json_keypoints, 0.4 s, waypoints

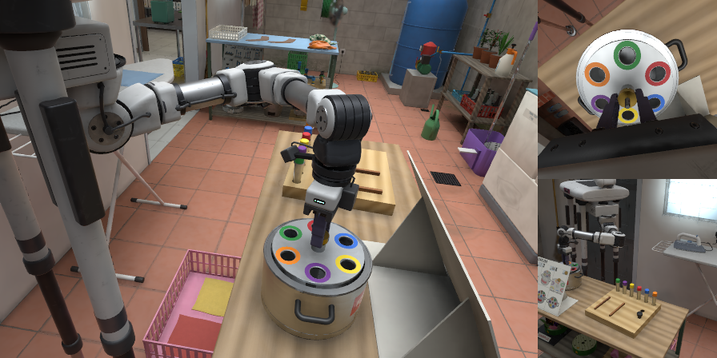R 399 -410 171, 0 0 -100, 98 20 0, 29. Base. Camera -50 -595 570, 70 48 -52, 60 -80 7
{"arm": {"points": [398.5, -409.6, 291.4, 374.6, -414.6, 171.3, 422.6, -404.8, 171.4]}, "base": [0.0, 0.0, 0.000]}

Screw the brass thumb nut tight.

{"arm": {"points": [397.4, -411.1, 291.1, 367.2, -407.8, 171.1, 427.8, -414.6, 171.2]}, "base": [-0.3, -0.3, 0.000]}
